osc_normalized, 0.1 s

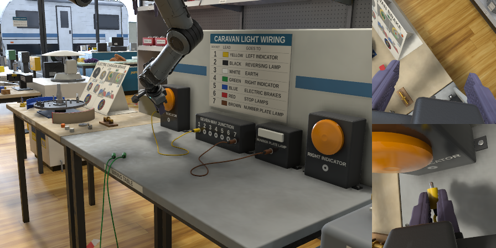R 540 -56 904, 66 12 -74, -37 -81 -46, 13. L 776 151 1337, 46 22 -86, 28 -96 -10, 94. Base. Camera -988 -899 1229, 88 41 -22, 43 -90 1

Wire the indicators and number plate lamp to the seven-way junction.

[0.031, -0.011, -0.002, 0.008, 0.005, -0.019, 0.99, 0.000, 0.000, 0.000, 0.000, 0.000, 0.000, -1.00, 0.000, 0.000, 0.000]
